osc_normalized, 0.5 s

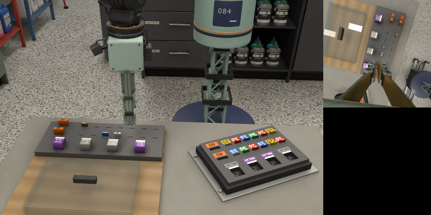R 935 -337 109, 1 -1 -100, -99 -12 -1, 4. Base. Camera 1729 -198 659, -84 -5 -55, -6 100 0

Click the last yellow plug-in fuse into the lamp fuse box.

[0.066, 0.721, 0.017, 0.003, -0.001, 0.254, 1.00, 0.000, 0.000, 0.000]
